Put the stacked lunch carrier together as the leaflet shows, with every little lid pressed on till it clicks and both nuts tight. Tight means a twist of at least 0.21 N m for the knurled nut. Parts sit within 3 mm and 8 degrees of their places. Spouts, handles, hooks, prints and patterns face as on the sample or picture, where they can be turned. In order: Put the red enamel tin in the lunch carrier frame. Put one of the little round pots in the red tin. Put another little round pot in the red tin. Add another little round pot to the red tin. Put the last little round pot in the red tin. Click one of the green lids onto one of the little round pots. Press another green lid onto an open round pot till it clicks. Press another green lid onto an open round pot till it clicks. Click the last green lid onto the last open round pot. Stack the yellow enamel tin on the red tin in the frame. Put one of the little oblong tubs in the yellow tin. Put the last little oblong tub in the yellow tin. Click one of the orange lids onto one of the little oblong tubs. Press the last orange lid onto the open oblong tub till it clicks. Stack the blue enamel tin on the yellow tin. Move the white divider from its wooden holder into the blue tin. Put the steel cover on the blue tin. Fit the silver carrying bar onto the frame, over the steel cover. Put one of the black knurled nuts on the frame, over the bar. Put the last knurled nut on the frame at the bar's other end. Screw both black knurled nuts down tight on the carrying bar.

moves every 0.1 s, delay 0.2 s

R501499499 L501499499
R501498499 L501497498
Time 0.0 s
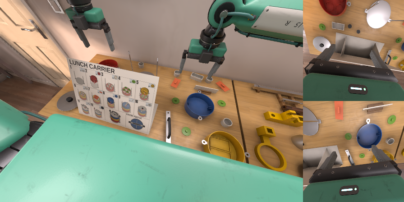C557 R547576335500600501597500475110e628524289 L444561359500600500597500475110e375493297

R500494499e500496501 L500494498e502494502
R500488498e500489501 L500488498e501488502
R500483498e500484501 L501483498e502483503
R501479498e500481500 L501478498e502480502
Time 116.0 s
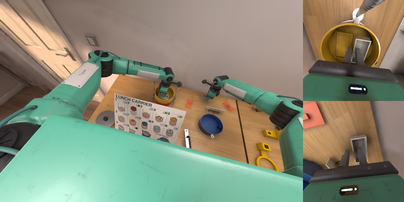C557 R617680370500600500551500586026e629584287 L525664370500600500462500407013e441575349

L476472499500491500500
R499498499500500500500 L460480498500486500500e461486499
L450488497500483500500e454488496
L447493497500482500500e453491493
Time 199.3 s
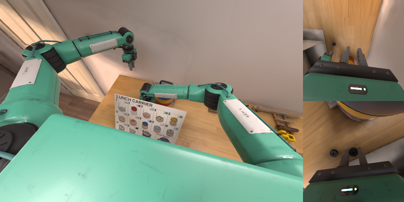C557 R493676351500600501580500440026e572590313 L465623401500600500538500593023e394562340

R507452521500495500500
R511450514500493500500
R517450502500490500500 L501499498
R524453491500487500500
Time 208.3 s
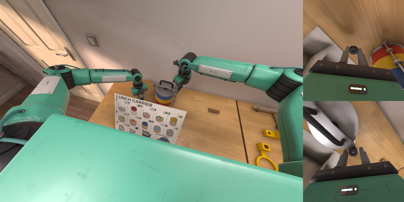C557 R547637364500600501580499559036e616563304 L482665363511598483584500555026e394584335

L518460511500481500500e508484509
L518459511500481500500
L517460511500481500500
L517459511500481500500
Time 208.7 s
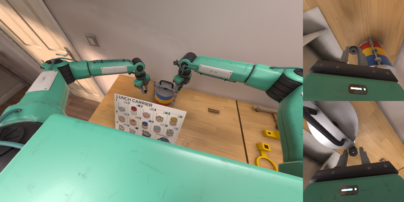C557 R547637364500600501581499559036e616563304 L490648368516598487565500576026e396578338

L517460510500481500500
L518463511500481500500
L518469512500482500500
L518479512501484500500e518490509
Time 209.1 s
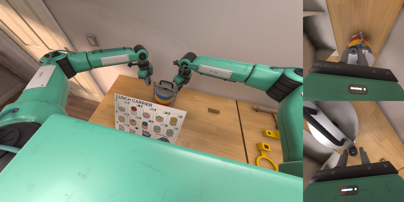C557 R547637364500600501580499559036e616563304 L497631373519598491540500592026e400572341

L517493511501486500500
L515502509500489500500
L511506506500492500500
L506504503
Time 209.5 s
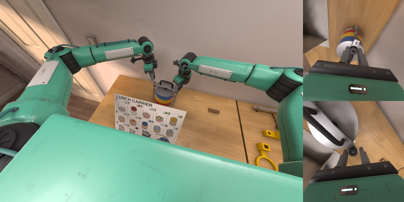C557 R547637364500600501581499559036e616563304 L504624379521598496518500598026e406568344

L502501501
L500499499
L500499498500499500500
hold
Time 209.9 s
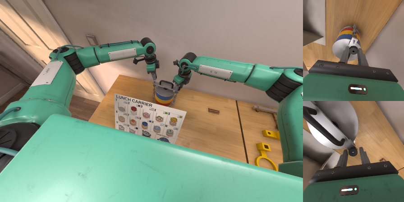C557 R547637364500600501580500559036e616563304 L507626380521598497513500599026e409569345

hold
L500500499
L500502499
L500503499
L500504499
